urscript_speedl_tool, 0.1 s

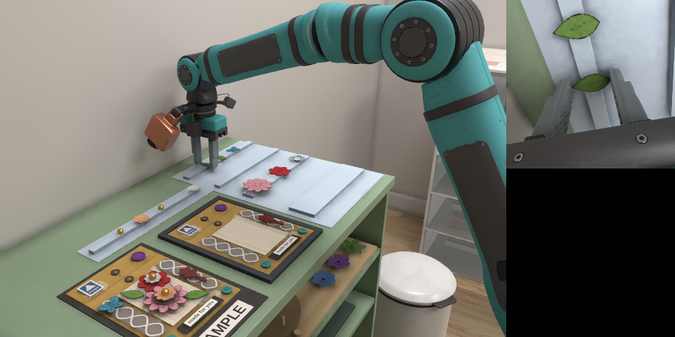R -126 481 1091, 0 100 -1, 83 -1 -56, 40. Camera 494, -1 42 91, 100 2 0

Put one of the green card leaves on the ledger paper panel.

speedl(in_tool([-0.009, 0.009, -0.040, 0.00, 0.00, 0.00]), a=5)
rq_move(175)
